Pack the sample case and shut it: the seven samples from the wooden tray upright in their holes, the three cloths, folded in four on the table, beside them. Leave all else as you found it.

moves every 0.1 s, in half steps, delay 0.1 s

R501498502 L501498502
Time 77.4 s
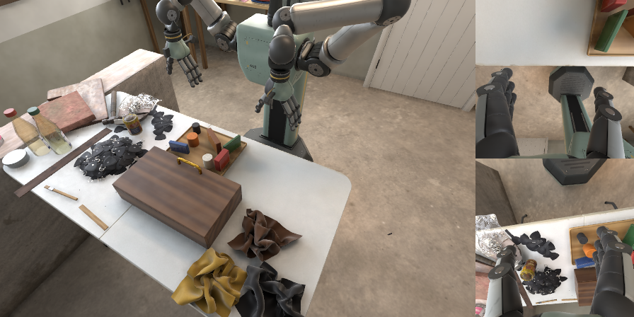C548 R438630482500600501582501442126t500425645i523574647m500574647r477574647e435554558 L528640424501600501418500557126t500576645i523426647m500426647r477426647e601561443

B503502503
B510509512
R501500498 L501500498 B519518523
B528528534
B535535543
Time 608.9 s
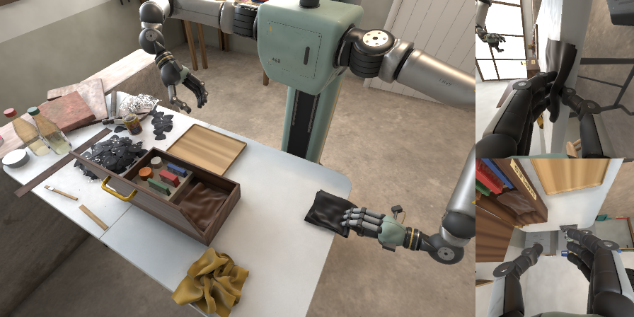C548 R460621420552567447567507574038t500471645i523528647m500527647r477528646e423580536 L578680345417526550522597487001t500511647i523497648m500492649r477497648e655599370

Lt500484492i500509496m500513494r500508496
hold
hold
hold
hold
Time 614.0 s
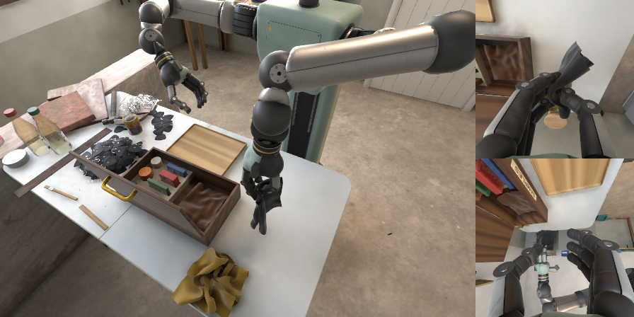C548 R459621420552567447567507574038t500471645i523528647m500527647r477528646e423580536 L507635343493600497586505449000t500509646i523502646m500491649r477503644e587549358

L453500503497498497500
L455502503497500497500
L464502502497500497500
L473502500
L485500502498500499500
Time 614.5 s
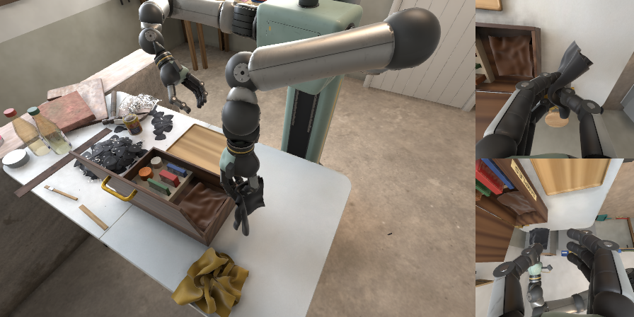C548 R459621420552567447567507574038t500471645i523528647m500527647r477528646e423580536 L495636343496600494587501450000t500509646i523502646m500491649r477503644e572549362

hold
hold
hold
hold
hold
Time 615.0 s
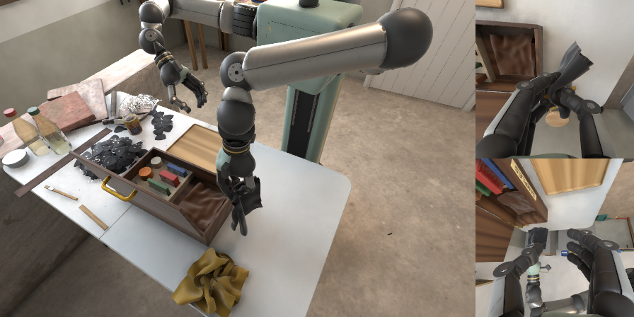C548 R459621420552567447567507574038t500471645i523528647m500527647r477528646e423580536 L494636343496600494586500450000t500509646i523502646m500491649r477503644e569549362

L504498499
hold
L504500499
L504500499
hold
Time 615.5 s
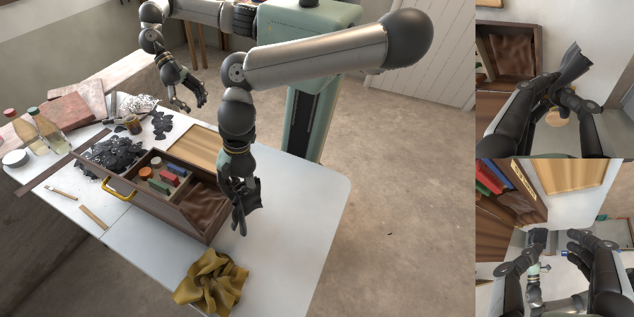C548 R459621420552567447567507574038t500471645i523528647m500527647r477528646e423580536 L494636343496600494586500450000t500509646i523502646m500491649r477503644e569549362

hold
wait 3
L501506498
L499514498
L495522494
L492526493
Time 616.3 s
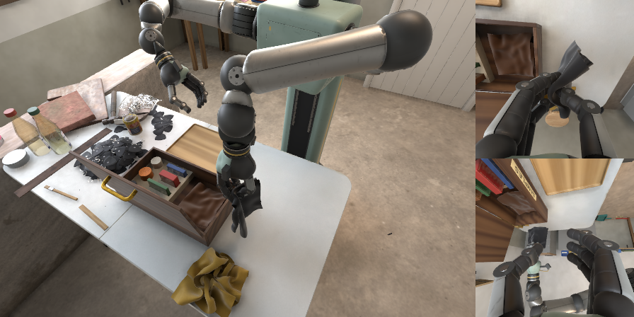C548 R459621420552567447567507574038t500471645i523528647m500527647r477528646e423580536 L494638343496600494586500450000t500509646i523502646m500491649r477503644e569550362

L491528495
L492526498
L492524500500498500500
L491524503
L487520509500500500500
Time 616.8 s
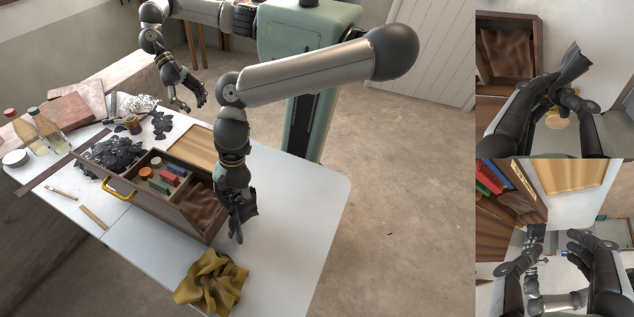C548 R459621420552567447567507574038t500471645i523528647m500527647r477528646e423580536 L491645342497600494587500450000t500509646i523502646m500491649r477503644e565555361

L484520512
L481518515
L479514515
L478508516498500499500
L478504516497500497500
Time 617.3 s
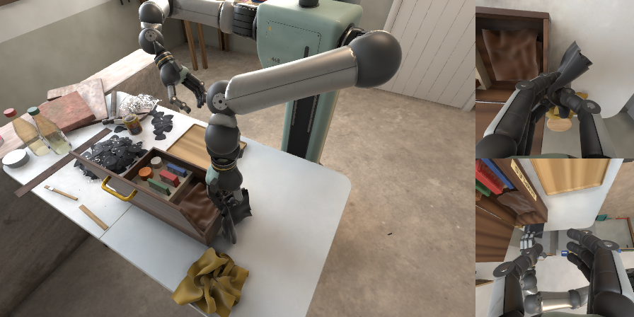C548 R459621420552567447567507574038t500471645i523528647m500527647r477528646e423580536 L486651345497600494587500450000t500509646i523502646m500491649r477503644e559558362

L476502516497500497500e461500524
L476504518497500497500
L476504518497500497500
L476504518497500497500
L476506516497500497500
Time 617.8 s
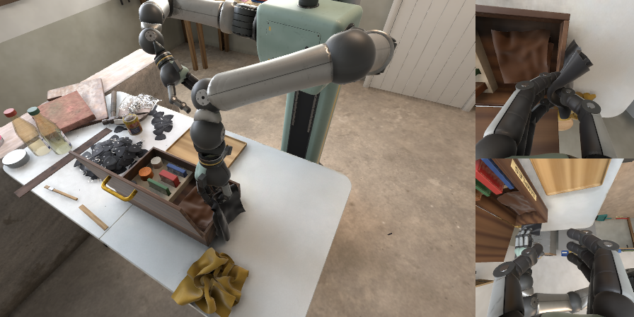C548 R459621420552567447567507574038t500471645i523528647m500527647r477528646e423580536 L478652349500600491587496450000t500509646i523502646m500491649r477503644e550559367

L476508516497500497500
L478510516494500498500
L479512515494500498500
L479512515497500497500
L479514515497500497500
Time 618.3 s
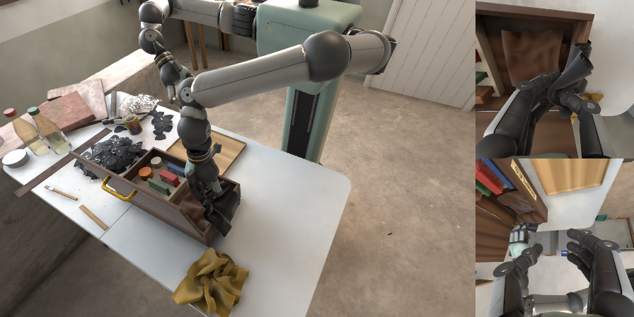C548 R459621420552567447567507574038t500471645i523528647m500527647r477528646e423580536 L471655353503599487586491451000t500509646i523502646m500491649r477503644e541561373

L479514515497500497500
L481514515497500497500
L481516515495500496500
L481518513495500496500
L483520514497502497500
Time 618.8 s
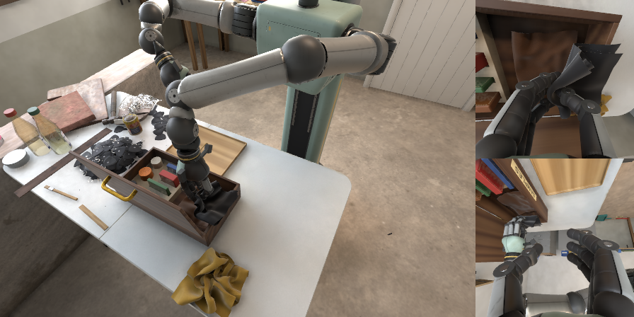C548 R459621420552567447567507574038t500471645i523528647m500527647r477528646e423580536 L465659356506598484586486451000t500509646i523502646m500491649r477503644e531566381

L483520514497502497500
L484520512495500496500
L484520512
L486522512494500498500
L486522510494500498500
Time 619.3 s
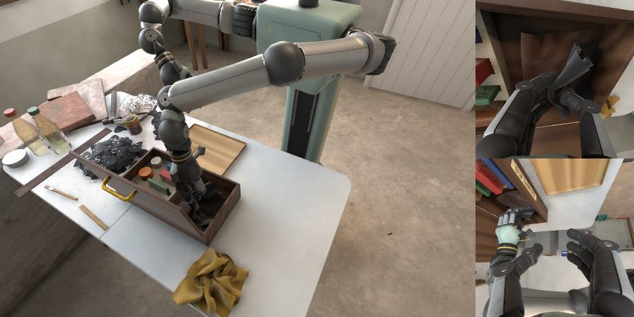C548 R459621420552567447567507574038t500471645i523528647m500527647r477528646e423580536 L459665360510598481585482451000t500509646i523502646m500491649r477503644e523573389

L486522510
L486520510498500499500
L491518508
L496512505
L501506502
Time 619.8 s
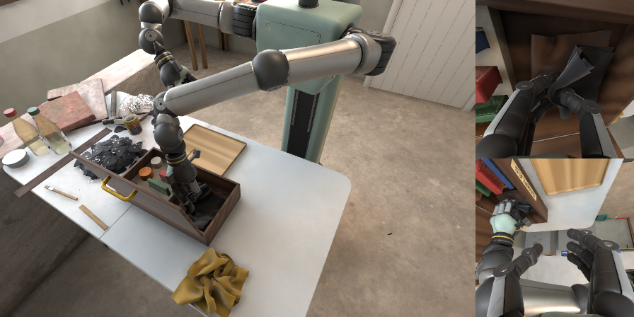C548 R459621420552567447567507574038t500471645i523528647m500527647r477528646e423580536 L455671362511597478585479451000t500509646i523502646m500491649r477503644e517581398

hold
L504498501
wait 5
Lt500489495i500500499m500511495r500498500
Lt500500498i500490501m500501497r500488502
Lt500511499i500485500m500490498r500482502
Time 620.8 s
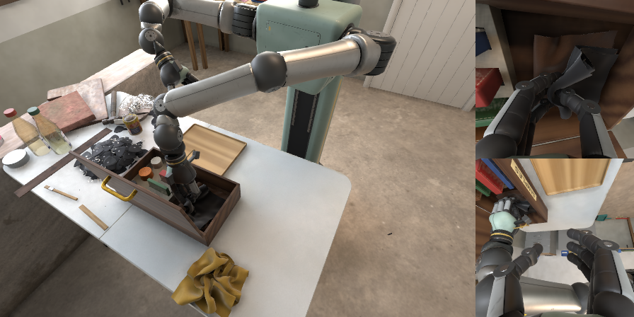C548 R459621420552567447567507574038t500471645i523528647m500527647r477528646e423580536 L454672363511597478585479451000t500508646i523502646m500491649r477503644e517582399

Lt500515500i500480501m500488498r500478502
Lt500515500i500484500m500488498
Lt500509500m500494499
Lt500504500i500495500
Lt500501500
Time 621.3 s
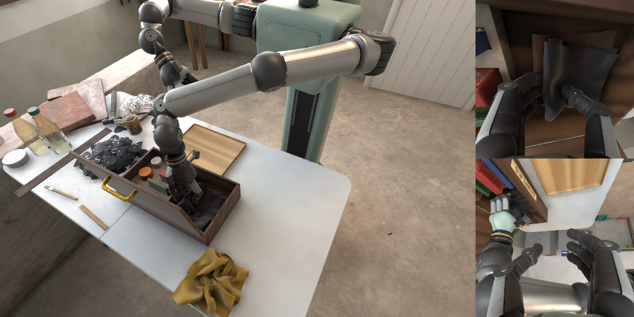C548 R459621420552567447567507574038t500471645i523528647m500527647r477528646e423580536 L454672362511597478585479451025t500522645i523481646m500479646r477480647e517582399

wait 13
L506498500
L508498500
hold
hold
hold
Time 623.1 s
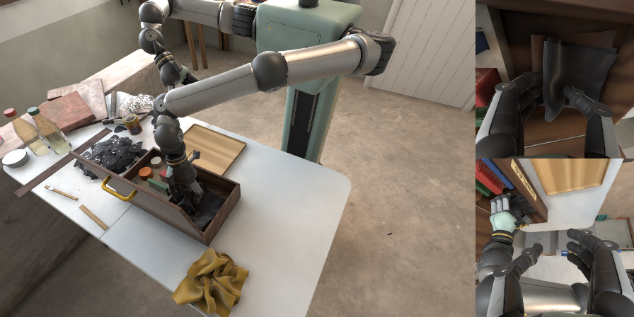C548 R459621420552567447567507574038t500471645i523528647m500527647r477528646e423580536 L455672362511597478585479451027t500523645i523479646m500479646r477479647e517582398

L503500503503500503500
L501498504505500510500
L496494505509500517500
L494492506514500523500
L492490506516502524500
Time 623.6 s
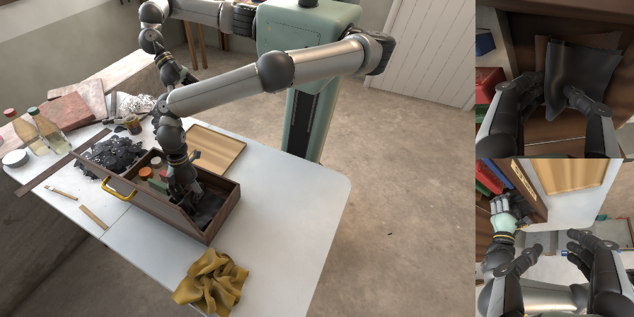C548 R459621420552567447567507574038t500471645i523528647m500527647r477528646e423580536 L454672363504598481586487451027t500523645i523479646m500479646r477479647e521579391

L492488506514502523500
L496484505508500515500
L501478502504500507500
L501474502e507484498
L502472501501500502500e504482501
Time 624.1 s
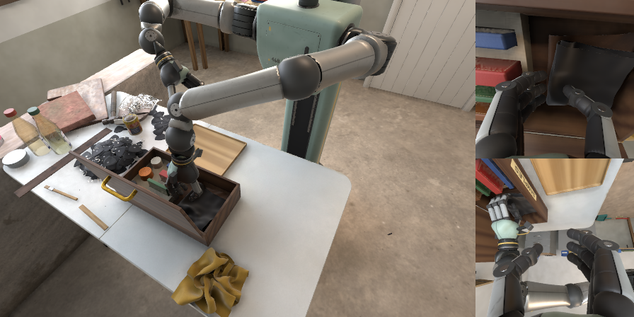C548 R459621420552567447567507574038t500471645i523528647m500527647r477528646e423580536 L451669365489599491586505450027t500523645i523479646m500479646r477479647e531575378

L504470501
L506472500
L504474499
L506474500
L508474500
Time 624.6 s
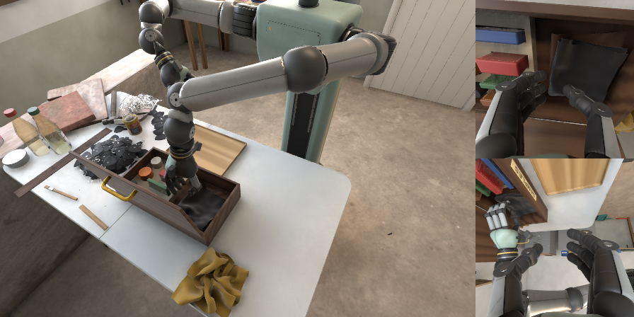C548 R459621420552567447567507574038t500471645i523528647m500527647r477528646e423580536 L452662364487599491586507450027t500523645i523479646m500479646r477479647e533570378

L511476499
L511476497
L513476498
L515476498
L515476498
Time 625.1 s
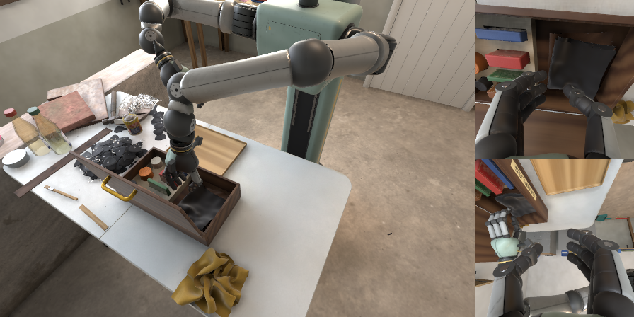C548 R459621420552567447567507574038t500471645i523528647m500527647r477528646e423580536 L453655364488599491586506450027t500523645i523479646m500479646r477479647e536566376

L518476497
L520478498
L520478498
L520478496499500498500
L522478496
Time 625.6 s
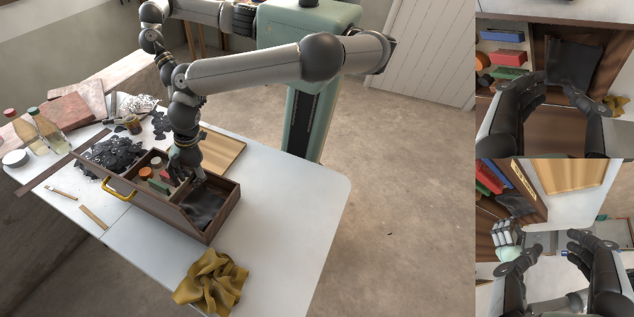C548 R459621420552567447567507574038t500471645i523528647m500527647r477528646e423580536 L457650363488599491586506450027t500523645i523479646m500479646r477479647e540562374

L524478497
L525478495
L525480493
L522484496
L517488499
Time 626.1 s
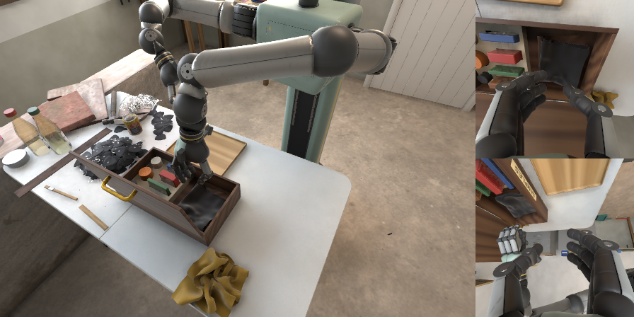C548 R459621420552567447567507574038t500471645i523528647m500527647r477528646e423580536 L463644362489599491586505450027t500523645i523479646m500479646r477479647e545558372

hold
hold
hold
hold
hold
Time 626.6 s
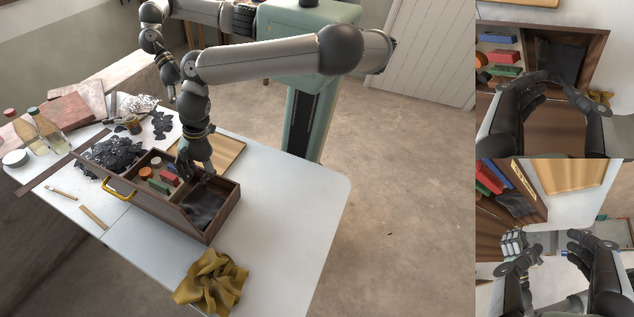C548 R459621420552567447567507574038t500471645i523528647m500527647r477528646e423580536 L465643362489599491586505450027t500523645i523479646m500479646r477479647e547557371

L502498499
Le494496506
hold
L502498501
hold
L504498499t500502500i500498500m500498500r500498500
L515498492t500505500i500494500m500494500r500494500
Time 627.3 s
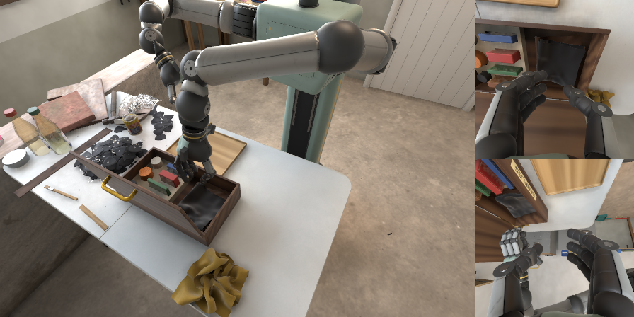C548 R459621420552567447567507574038t500471645i523528647m500527647r477528646e423580536 L465643361489599491586505450027t500523645i523479646m500479646r477479647e546556371

L527496481498500501500t500509500i500491500m500491500r500491500
L540494470t500511500i500489500m500489500r500489500
L548494464498500501500t500512500i500488500m500488500r500489500
L551494461498500501500t500512500i500488500m500488500r500488500
L551492461496500501500t500511500i500489500m500490500r500490500
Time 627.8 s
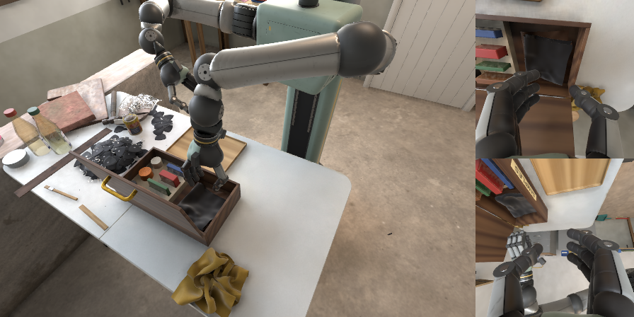C548 R459621420552567447567507574038t500471645i523528647m500527647r477528646e423580536 L473642355488599489586505450051t500535645i523466646m500466646r477466647e554555366

L551494461t500508500i500493500m500493500
L550496461498500501500e541494483
L550498459498500501500
L548500458496500501500
L547502456
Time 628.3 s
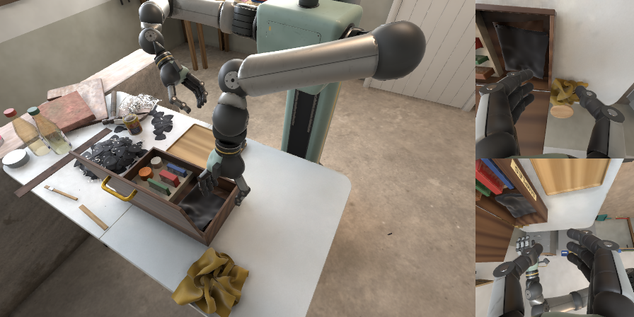C548 R459621420552567447567507574038t500471645i523528647m500527647r477528646e423580536 L487641344487598486586504450069t500544645i523457646m500457646r477458647e567553361

L544506453498500501500
L540510451496500501500
L538512451
L534514450498500501500e524508490
L532518451498500501500
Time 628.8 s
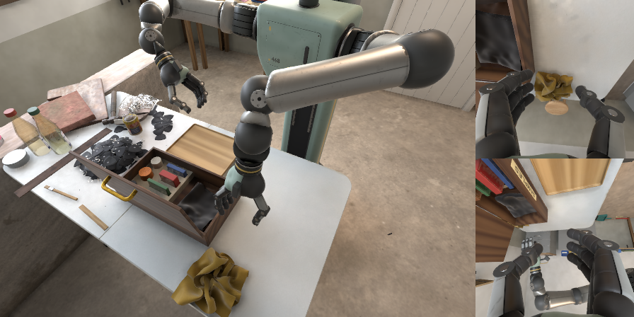C548 R459621420552567447567507574038t500471645i523528647m500527647r477528646e423580536 L497644330487598483586503450069t500544645i523457646m500457646r477458647e578556356

L525522451496500501500
L519528449496498501500
L504534451
L496538457498500501500
L493534467496500501500
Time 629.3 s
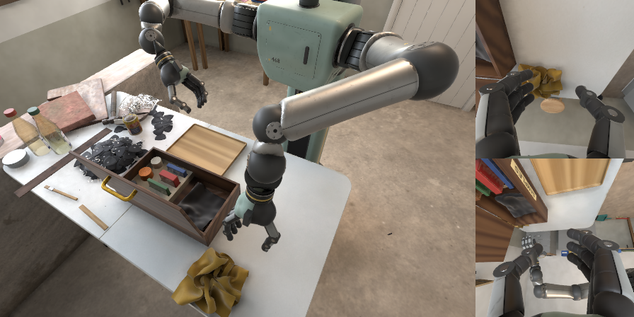C548 R460621420552567447567507574038t500471645i523528647m500527647r477528646e423580536 L502652317486597481587502450069t500544645i523457646m500457646r477458647e581560354

L494522477
L497510491498500501500
hold
L502498501
hold
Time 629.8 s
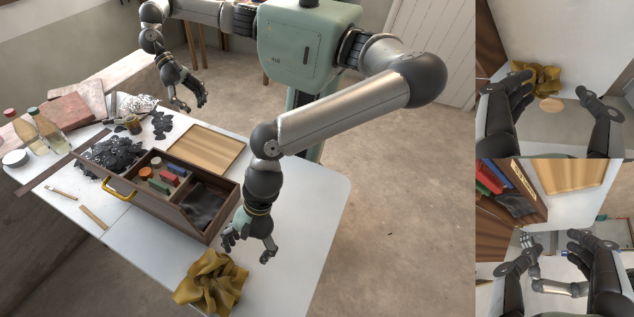C548 R460621420552567447567507574038t500471645i523528647m500527647r477528646e423580536 L500656313486597479586502450069t500544645i523457646m500457646r477458647e578564353

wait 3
L501498502
hold
hold
L502498501
hold
L500500500t500499500m500501500
L497506497502500501500t500496500i500502500m500502500r500502500
L493512496502502499500t500499500r500501500
L492516493503502497500t500498500
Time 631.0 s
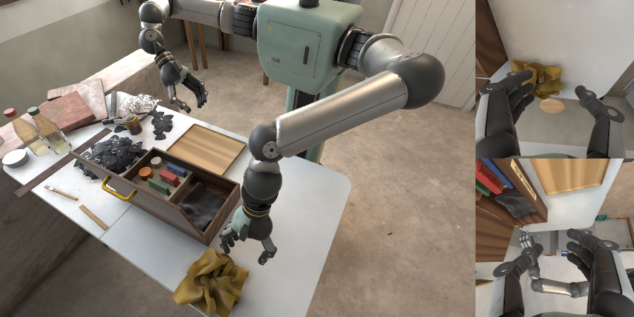C548 R459621420552567447567507574038t500471645i523528647m500527647r477528646e423580536 L499657312486597480586502450067t500543645i523458646m500458646r477458647e577564353

L490518493505502497500t500494499i500504500m500504500r500503499
L490520493505502497500t500499500i500501500m500501500r500501500
L490520493503502497500t500495500i500503500m500503500r500503500
L490522493504502495500t500502500i500500501m500500501r500501500
L490522493506500495500i500499500m500499500r500501500
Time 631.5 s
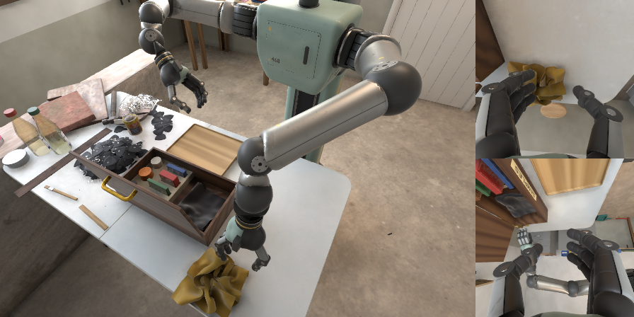C548 R459621420552567447567507574038t500471645i523528647m500527647r477528646e423580536 L496663310489598484585501448060t500539645i523461646m500461646r477461647e570568354

L492522493505500497500i500499500m500499500r500499500
L495522494503502497500r500499500e471530506
L497524495503502497500
L495524494
L495522496502500499500
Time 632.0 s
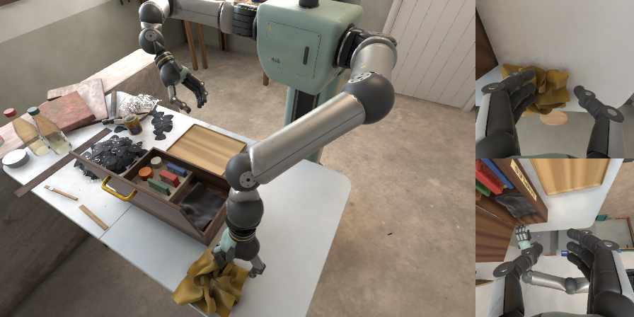C548 R459621420552567447567507574038t500471645i523528647m500527647r477528646e423580536 L494670308492599488585500447063t500541645i523460647m500460647r477460647e561575356

L497522497
L499524498
L501522498
L502516499
L502510499
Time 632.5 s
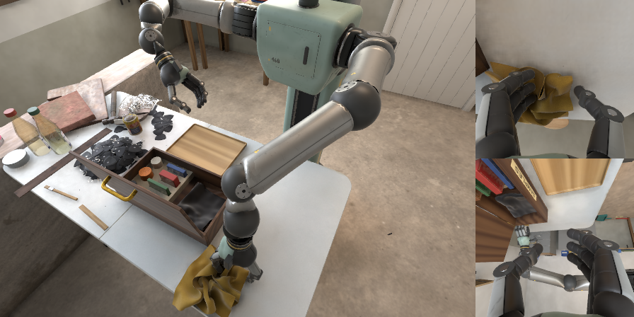C548 R459621420552567447567507574038t500471645i523528647m500527647r477528646e423580536 L493676307493599489585501447063t500541645i523460647m500460647r477460647e557580357

hold
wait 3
Lt500498500i500502500m500502500r500502500
Lt500495500i500505500m500505500r500505500
L502500501
L502502501t500495500i500505500m500505500r500505500
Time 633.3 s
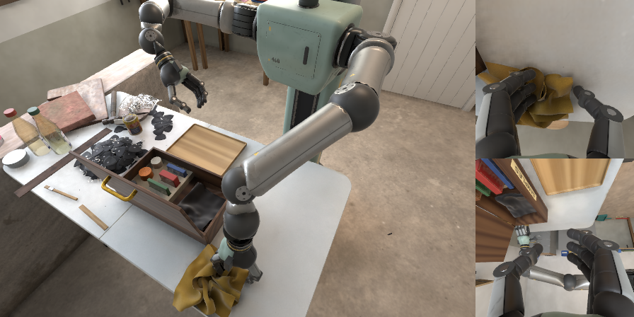C548 R459621420552567447567507574038t500471645i523528647m500527647r477528646e423580536 L493677307492599489585501447059t500539645i523463647m500463647r477463647e557581357

L503502503t500495500i500505500m500505500r500505500
L503502503t500495500i500505500m500505500r500505500
Lt500495500i500505500m500505500r500505500
Lt500495500i500505500m500505500r500505500
Lt500495500i500505500m500505500r500505500
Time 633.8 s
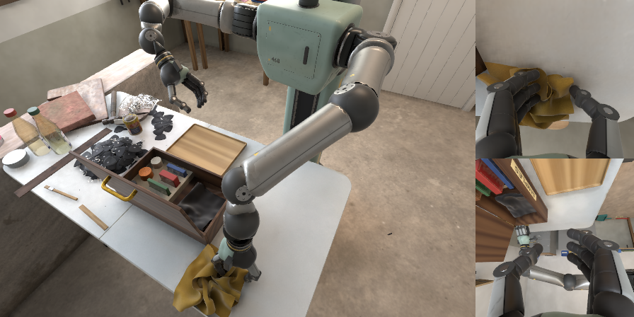C548 R459621420552567447567507574038t500471645i523528647m500527647r477528646e423580536 L492677307492599489585501447045t500533645i523468647m500470647r477470647e557581357

Lt500495500i500505500m500505500r500505500
Lt500495500i500505500m500505500r500505500
Lt500495500i500505500m500505500r500505500
Lt500495500i500505500m500505500r500505500
Lt500495500i500505500m500505500r500505500
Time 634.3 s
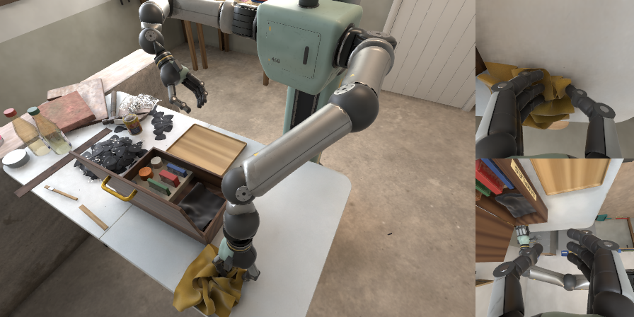C548 R459621420552567447567507574038t500471645i523528647m500527647r477528646e423580536 L492677307492599489585501447032t500526645i523474646m500477647r477477647e557581357

Lt500495500i500504500m500505500r500505500
Lt500495500i500504500m500505500r500505500
Lt500496500i500504500m500505500r500505500
Lt500496500i500504500m500505500r500505500
Lt500496500i500504501m500505500r500505500
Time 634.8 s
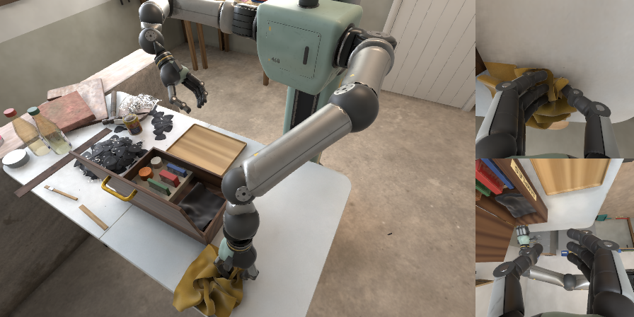C548 R459621420552567447567507574038t500471645i523528647m500527647r477528646e423580536 L492677307492599489585501447018t500520645i523480646m500484647r477484647e557581357

Lt500496500m500505500r500505500
Lt500496500i500503501m500505500r500506500
Lt500496500i500504500m500505500r500506500
Lt500496500i500505500m500506500r500506500
Lt500495500i500505500m500506499r500506499
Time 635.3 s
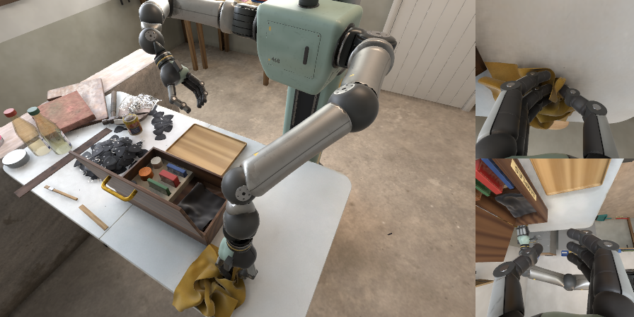C548 R459621420552567447567507574038t500471645i523528647m500527647r477528646e423580536 L492677307492599489585501447006t500515645i523485646m500491647r477491647e557581357

Lm500506499r500506499
Lt500495500i500504501m500506500r500506500
Lt500494500i500504501r500505500
Lt500498499i500504500m500507499
Li500505500m500504498
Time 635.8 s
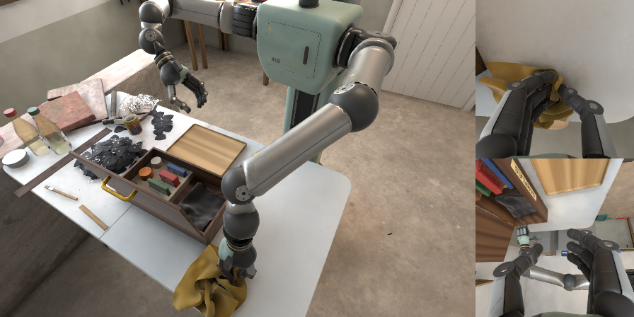C548 R459621420552567447567507574038t500471645i523528647m500527647r477528646e423580536 L492677307492599489585501447002t500513646i523492647m500493649r477497647e557581357

Li500505500
Lm500503498
Li500504500
Lt500495498i500500499m500505498r500502499
Lt500491496i500501499m500507497r500504498
Lt500487494i500503498m500509496r500506497
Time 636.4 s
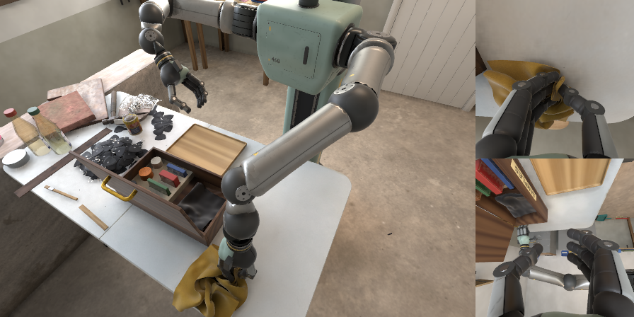C548 R459621420552567447567507574038t500471645i523528647m500527647r477528646e423580536 L492677307492599489585501447002t500514646i523498646m500494648r477499647e557581357

Lr500506497
Lt500488495
hold
hold
hold
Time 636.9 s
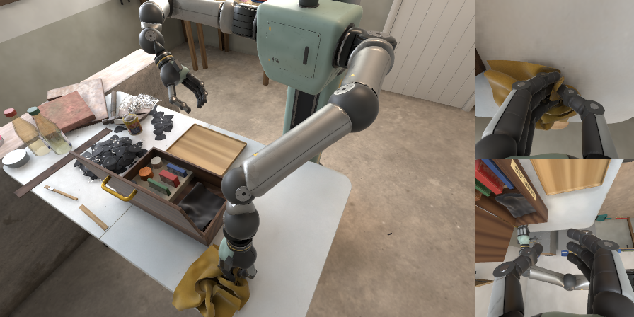C548 R459621420552567447567507574038t500471645i523528647m500527647r477528646e423580536 L493678307492599489585501447000t500512645i523499645m500494648r477502645e557581357

hold
L506486500499500502500
L508472500
L511454499497498503500
L510442501497498503500
L516438501497498503500
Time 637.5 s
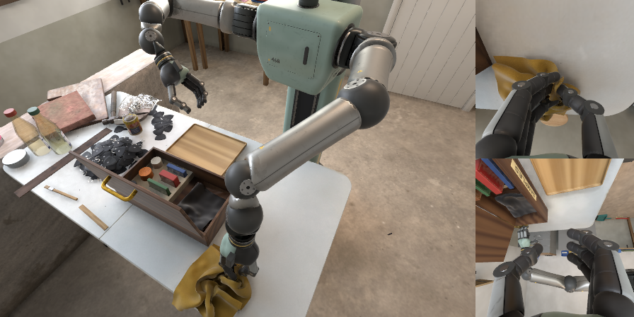C548 R459621420552567447567507574038t500471645i523528647m500527647r477528646e423580536 L494671307491599487585501448000t500512645i523499645m500494648r477502645e560578356

L520442504499500504500
L524444505498500506500
L526446504497498503500
L530446505497498503500e536464498
L529446507499498504500
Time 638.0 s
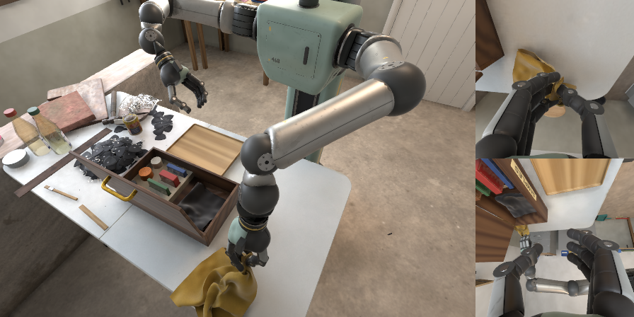C548 R460621420552567447567507574038t500471645i523528647m500527647r477528646e423580536 L499656307488598485586503449000t500512645i523499645m500494648r477502645e571568354

L529446507499498504500
L529448507499498504500
L530448511497498503500
L529448513497498503500
L526448516499498504500
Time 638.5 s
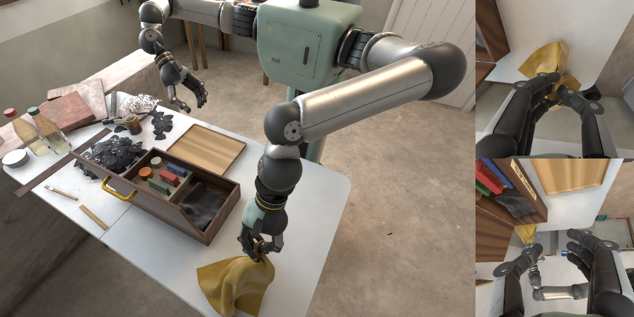C548 R459621420552567447567507574038t500471645i523528647m500527647r477528646e423580536 L506641310484597482587505450000t500512645i523499645m500494648r477502645e584560354

L523448520499500504500
L525448522497500503500
L524448524497498503500
L522448525499498504500e528474511
L520450525499498504500e526466516
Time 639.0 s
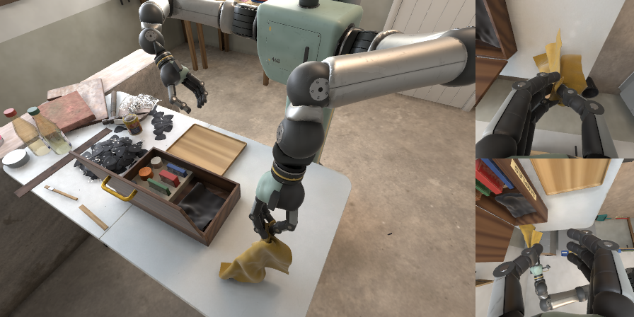C548 R460621420552567447567507574038t500471645i523528647m500527647r477528646e423580536 L512628315481596480587507451000t500512645i523499645m500494648r477502645e595554355

L519450527497498503500e525462520
L520450529e524470518
L518448531499498504500e524474518
L518450531499498504500e525468522
L518450531497498503500e523470522
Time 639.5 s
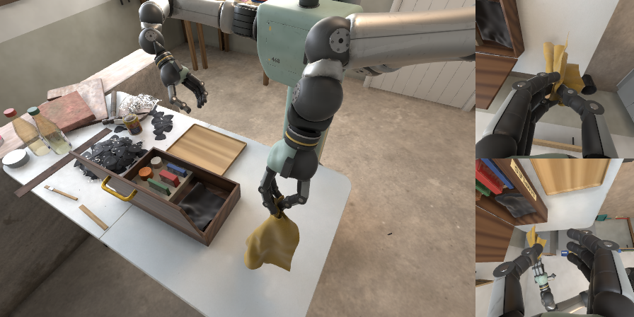C548 R459621420552567447567507574038t500471645i523528647m500527647r477528646e423580536 L517614322478595478588509453000t500512645i523499645m500494648r477502645e603546360

L518450531497500503500e522478517
L517452532499500504500e521478519
L515450532499498504500e521468527
L515450532497498503500e519470527
L517450532497498503500e518478522
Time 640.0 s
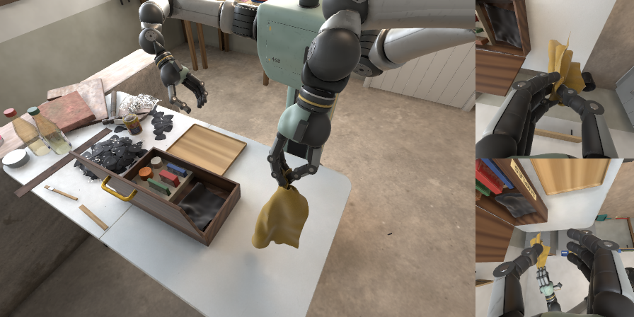C548 R460621420552567447567507574038t500471645i523528647m500527647r477528646e423580536 L521601330475593475588511453000t500512645i523499645m500494648r477502645e610538366

L517452532499498504500
L515450532499498504500
L515452532497498503500
L515452532
L517452532499498504500e515480526
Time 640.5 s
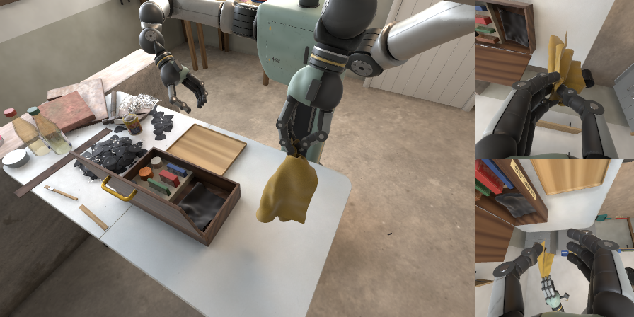C548 R460621420552567447567507574038t500471645i523528647m500527647r477528646e423580536 L524588338472592472588513455000t500512645i523499645m500494648r477502645e616533372

L515452532499498504500e519472535
L515460527e514476529
L511472520498500501500e507486517
L506486508
hold
